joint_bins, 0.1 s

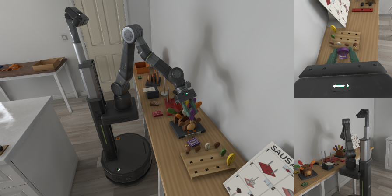R joints 41 30 93 -46 27 73, 435 -486 246, 22 -63 -75, -97 -23 -9, 37. Torso joints 455. Base. Camera 107 -1051 744, 13 84 -53, 98 -19 -5

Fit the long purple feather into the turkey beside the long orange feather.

120 118 133 135 132 123 0 128 128 128 128
